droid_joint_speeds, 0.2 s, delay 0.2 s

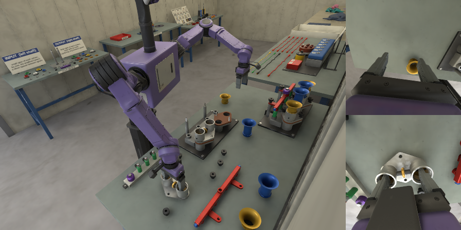R joints 150 42 -20 124 -59 -28 -44, 345 -414 50, 0 0 -100, 96 -27 0, 81. L joints 135 67 30 107 78 82 -10, 467 380 141, 0 0 -100, -27 -96 0, 78. Torso joints 814. Base. Camera 634 -841 781, -41 70 -59, 89 44 -10

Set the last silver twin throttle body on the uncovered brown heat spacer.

[-0.01, 0.00, 0.01, 0.00, 0.01, -0.01, 0.00, 0.76, 0.00, 0.00, 0.00, 0.00, 0.00, 0.00, 0.00, 0.17, 0.000, 0.000, 0.000, 0.00]
